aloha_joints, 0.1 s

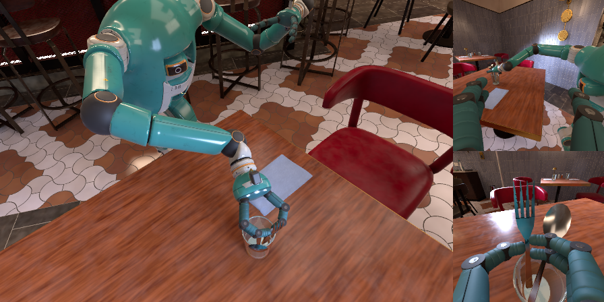R joints 108 68 -97 88 -160 71 18, 744 -408 126, 76 -55 -35, -58 -82 3, 3, tips 0 -12 129, 12 8 130, -12 9 131. L joints 53 43 19 107 -55 88 -132, 447 173 291, -7 -99 -7, -100 7 -1, 126, tips 0 75 145, 12 -74 147, -12 -74 147. Torso joints 366. Camera 820 -637 659, -41 54 -74, 83 55 -7
[0.928, 0.756, 0.339, 1.863, -0.955, 1.539, -2.299, 1.00, 0.000, 0.075, 0.145, 0.012, -0.074, 0.147, -0.012, -0.074, 0.147, 1.883, 1.192, -1.692, 1.531, -2.786, 1.235, 0.319, 0.03, 0.000, -0.012, 0.129, 0.012, 0.008, 0.130, -0.012, 0.009, 0.131, 0.366]

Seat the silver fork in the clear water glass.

[0.928, 0.756, 0.339, 1.863, -0.954, 1.539, -2.300, 1.00, 0.000, 0.075, 0.145, 0.012, -0.074, 0.147, -0.012, -0.074, 0.147, 1.874, 1.187, -1.693, 1.526, -2.794, 1.232, 0.326, 0.00, 0.000, -0.010, 0.128, 0.012, 0.006, 0.129, -0.012, 0.007, 0.129, 0.366]
